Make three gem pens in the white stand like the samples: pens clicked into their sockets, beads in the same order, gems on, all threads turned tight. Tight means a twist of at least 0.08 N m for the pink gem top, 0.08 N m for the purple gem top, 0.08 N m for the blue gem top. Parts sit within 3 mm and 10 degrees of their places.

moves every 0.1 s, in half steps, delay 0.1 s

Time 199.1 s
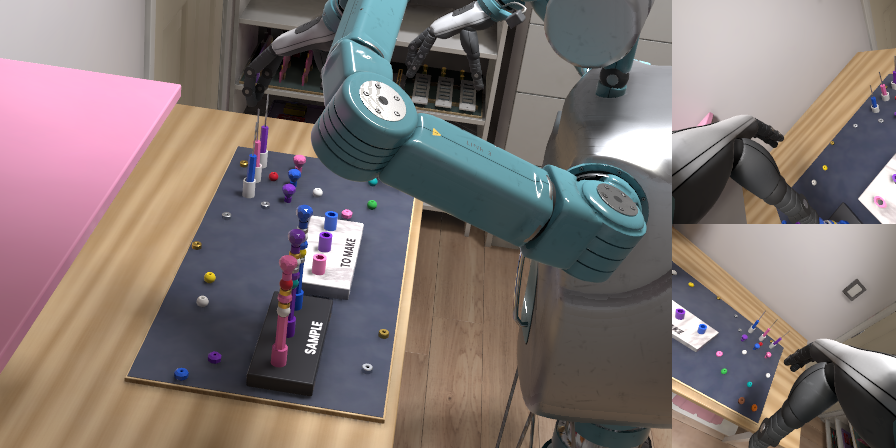C529 R563673698500600500404500528096t515488623i521606624m504606625e636668722 L501652607500600500596500472096t515512623i521394624m504394625e519624529

hold
B502496504
B509485513
B517471524
B523461533
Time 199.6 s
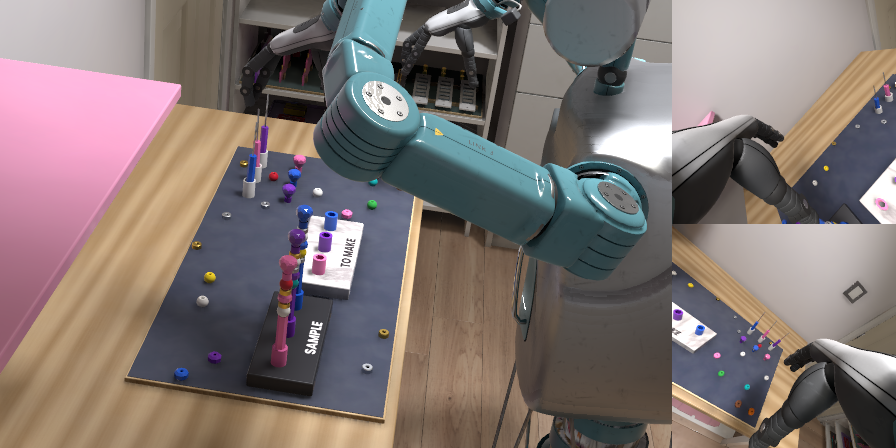C529 R559672700500600500403500525096t515488623i521606624m504606625e633668725 L499652608500600500597500475096t515512623i521394624m504394625e519624530

B526457537
B525459536
B520467529
B512479518
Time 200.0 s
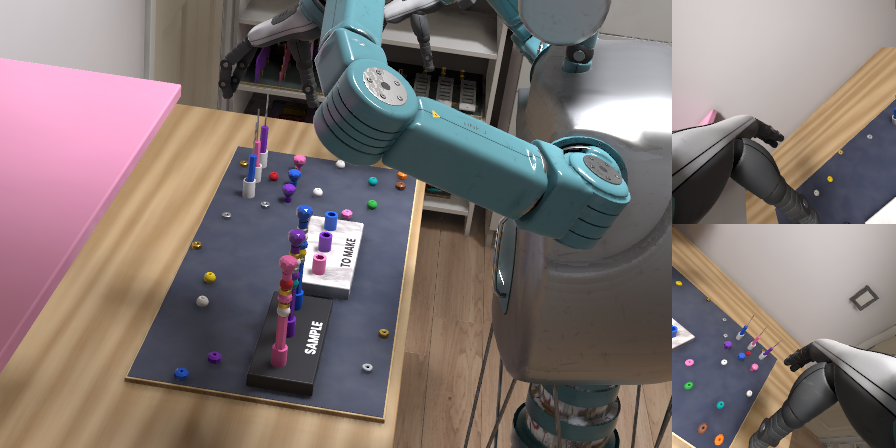C529 R541673713500600500401500514096t515488623i521606624m504606625e613668744 L491652615500600500599500485096t515512623i521394624m504394625e520624539

hold
hold
hold
hold
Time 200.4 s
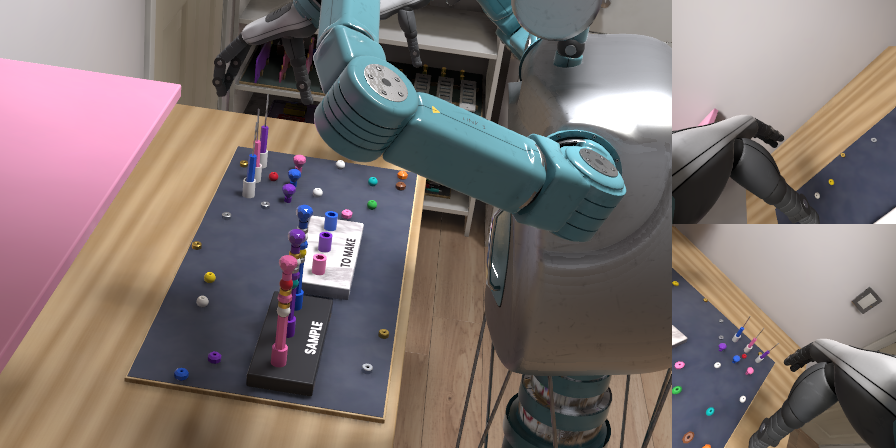C529 R538673715500600500401500512096t515488623i521606624m504606625e606668750 L490652615500600500599500487096t515512623i521394624m504394625e520624542

hold
hold
hold
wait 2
Lm500503500
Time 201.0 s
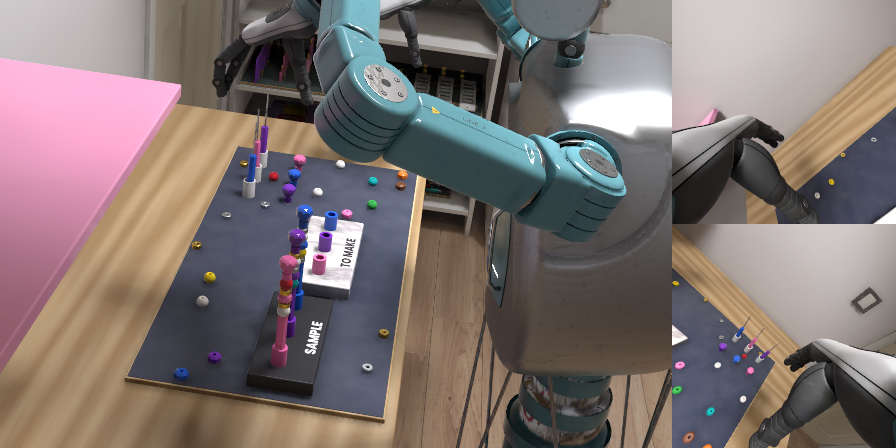C529 R538673715500600500401500512096t515488623i521606624m504606625e606668749 L490652616500600500599500487096t515512623i521394624m504394625e520624541

Li498500500m500520498
Li496500500m500547483
Li495500500m502556459
Lm502541454
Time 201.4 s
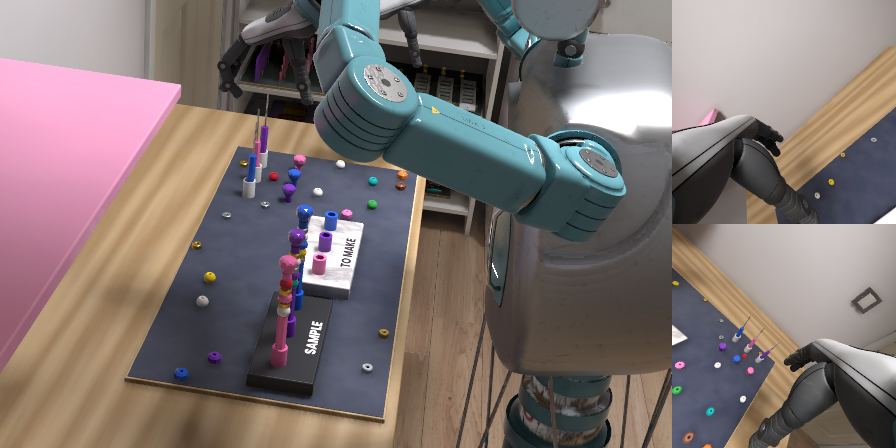C529 R538673715500600500401500512096t515488623i521606624m504606625e606668749 L490652616500600500599500487086t515512623i518395624m504428617e520624542

Li498500500m502517466
hold
Lm500501495
hold
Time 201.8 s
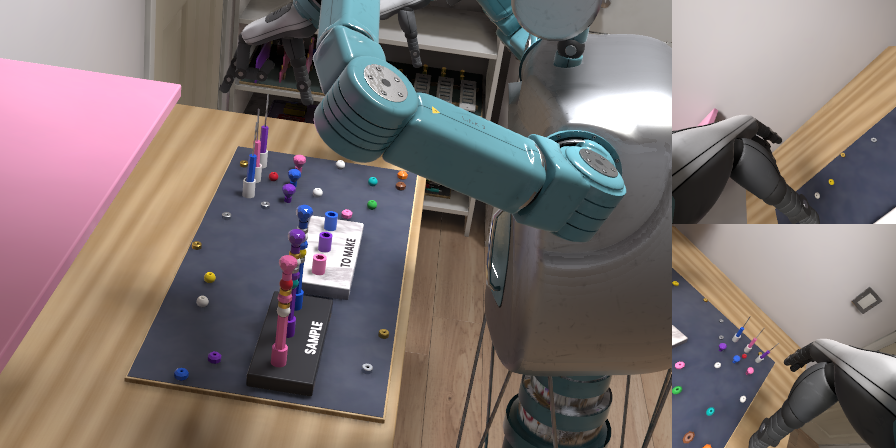C529 R538673715500600500401500512096t515488623i521606624m504606625e606668749 L490652616500600500599500487072t515512623i516395624m506456575e520624542

Rm500497500
Ri498500500m500480498
Ri496500500m500453483
Ri495500500m502444459
Rm502459454
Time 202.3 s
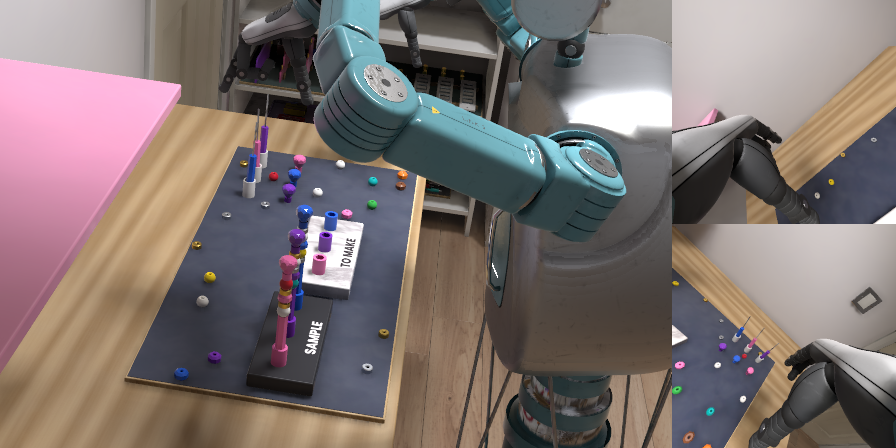C529 R538673715500600500401500512086t515488623i519605624m504572617e606668749 L490652616500600500599500487071t515512623i516395624m506457574e520624542

Ri498500500m502483466
hold
Rm500499495
Rt500501500i499499500 Lt500499500i500501500
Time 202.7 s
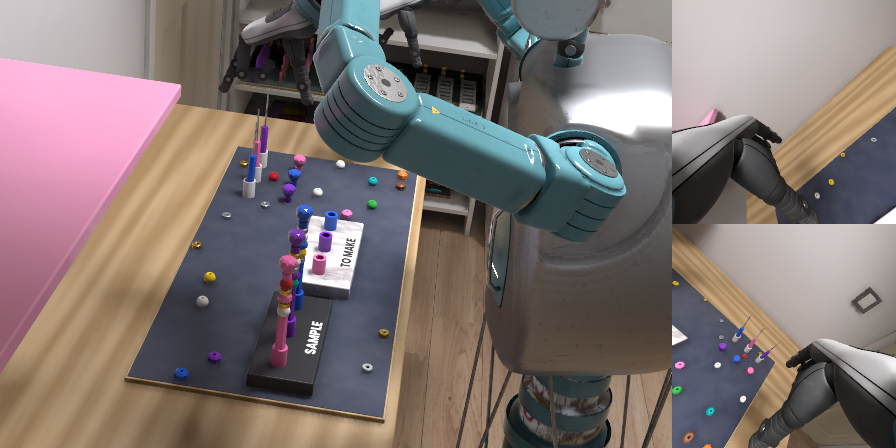C529 R538673715500600500401500512071t515488623i516605624m506544575e606668749 L490652616500600500599500487071t515512623i516395624m506457574e520624542

R482502494500496500500t500506501i499493501 L507504486500504500500t500494501i499506501
R461506488500488500500t500511501i500489501 L517508467500508500500t500488501i500511501
R435508479500480500500t500515501i500486501 L527514444500512500500t500486500i500514499
R418512473500476500500t500513500i500487500 L534518425500516500500t500487496i500514493
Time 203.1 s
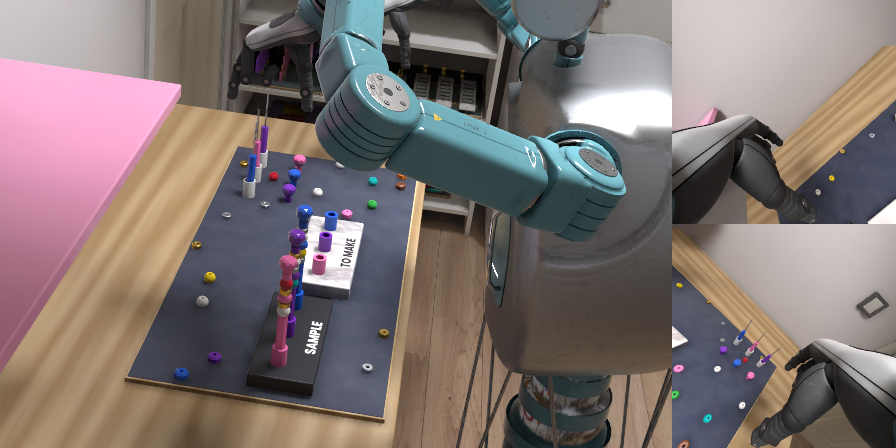C529 R532674713501600500400501507059t515496624i515596625m506543575e606664750 L492653611500600500599500484059t515504624i515403625m506457574e520625538

R407514473500474500500t500512500i500487500e487314488 L538520415500518500500t500488489i500514485
R404514471499472503500t500513500i500488500e453340470 L541520412499518498500t500488484i500512485
R400516468499470503500t500514500i500487500e422386463 L540522414499520498500t500491486i501510489
R398516468499472503500t500512500i500488500e409426462 L539522417499520498500t501489492i502510496
